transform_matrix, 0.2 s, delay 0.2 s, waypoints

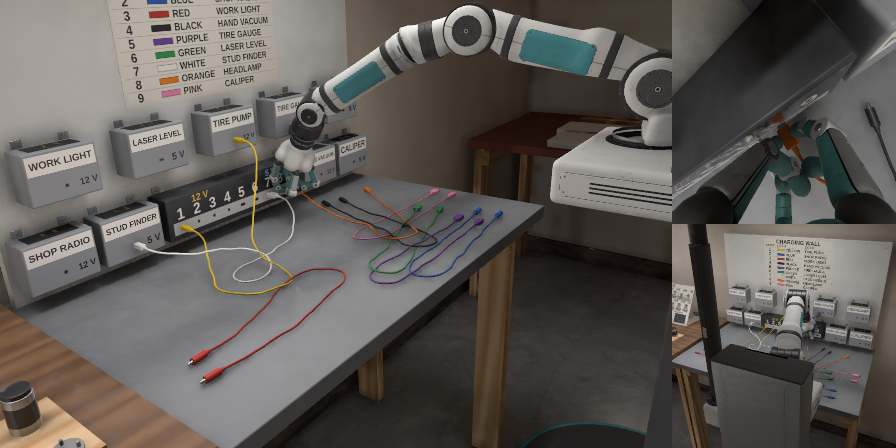R 874 173 79, 51 -4 -86, -86 2 -51, 38, tips 0 28 99, 17 3 146, 16 22 108, -16 21 107, -12 2 144. Base. Camera -164 1193 526, 60 -71 -36, -77 -63 -5
matrix: -0.035 -0.859 0.511 0.874 -0.999 0.020 -0.036 0.173 0.020 -0.512 -0.859 0.079; gripper: 0.038; thumb: 0.000 0.028 0.099; index: 0.017 0.003 0.146; middle: 0.016 0.022 0.108; ring: -0.016 0.021 0.107; little: -0.012 0.002 0.144
base: 0.000 0.000 0.000

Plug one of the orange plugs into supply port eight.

matrix: -0.040 -0.858 0.513 0.878 -0.999 0.026 -0.034 0.172 0.016 -0.514 -0.858 0.081; thumb: 0.000 0.028 0.100; index: 0.003 -0.001 0.141; little: -0.002 -0.003 0.140
